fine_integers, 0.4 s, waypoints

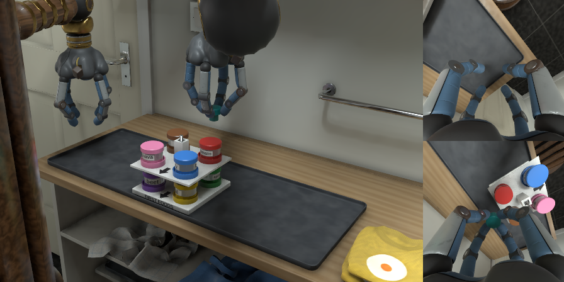R 602 2 189, 1 1 -100, -17 99 1, 28, tips 0 -24 178, 24 0 177, 0 24 178, -24 0 178. L 539 347 123, 0 0 -100, -100 9 0, 62, tips 0 41 179, 41 0 178, 0 -40 179, -40 0 178. Base. Camera -342 -539 571, 80 46 -39, 50 -86 1
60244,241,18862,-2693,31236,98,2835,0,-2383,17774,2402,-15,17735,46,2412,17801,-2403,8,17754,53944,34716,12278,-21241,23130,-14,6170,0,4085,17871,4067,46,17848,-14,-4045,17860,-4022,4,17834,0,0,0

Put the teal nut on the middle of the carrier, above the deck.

55493,1915,19610,-7200,30578,28,1351,0,-599,16778,13,88,16342,-58,-262,16205,173,10,16261,53944,34715,12287,-21234,23123,-2,6184,0,4095,17870,3998,46,17839,-13,-4057,17855,-3968,3,17839,2,5,0
